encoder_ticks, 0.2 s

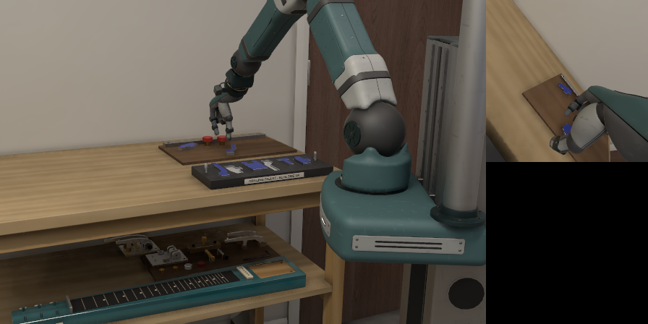R joints 57 30 98 14 -6, 404 -515 89, -5 -4 -100, 61 -79 0, 30, tips 15 15 125, 16 76 125, 6 43 74. Torso joints 581. Base. Camera 230 1139 454, 7 -96 -26, -100 -7 1
2700,2393,3162,2211,1978,30,15,15,125,16,76,125,6,43,74,581,0,0,2048

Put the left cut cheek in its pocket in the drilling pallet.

2690,2488,3004,2263,1957,28,15,16,124,16,78,125,6,44,74,581,0,0,2048
